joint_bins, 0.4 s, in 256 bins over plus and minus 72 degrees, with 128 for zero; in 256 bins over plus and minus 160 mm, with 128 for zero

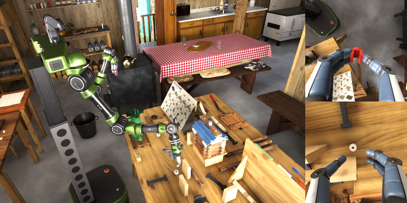R joints 44 23 74 -34 -80 -117, 441 -643 110, -1 4 -100, 27 96 3, 48, tips 0 -33 146, 12 32 147, -12 32 147. L joints 14 23 124 -23 -110 -161, 521 369 371, 0 1 -100, 67 74 1, 18, tips 0 18 144, 12 -17 145, -12 -18 145. Torso joints 719. Base. Camera -147 -1408 1190, 43 73 -54, 84 -54 -7

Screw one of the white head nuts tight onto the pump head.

128 128 126 128 131 128 96 128 128 128 128 128 128 128 128 128 128 128 128 128 128 128 8 128 128 128 128 128 128 128 128 128 128 128 128 128
